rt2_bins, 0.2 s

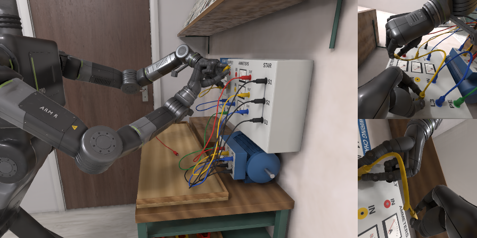R 657 -5 373, 91 -27 30, -9 59 80, 1, tips 15 35 124, 16 57 126, 7 45 63, -10 42 56, -22 42 51. L 683 107 302, 68 -17 -71, -4 97 -26, 2, tips 14 -34 125, 16 -57 126, 7 -44 66, -10 -42 59, -21 -40 54. Base. Camera 415 -754 418, 11 96 -28, 99 -11 -1

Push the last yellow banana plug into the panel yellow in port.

0 128 128 128 128 128 128 254 128 128 128 128 128 128 128 128 128 128 128 128 128 128 128 133 128 128 128 127 129 255 128 128 128 128 128 128 128 128 128 128 128 128 128 128 128 128 128 128
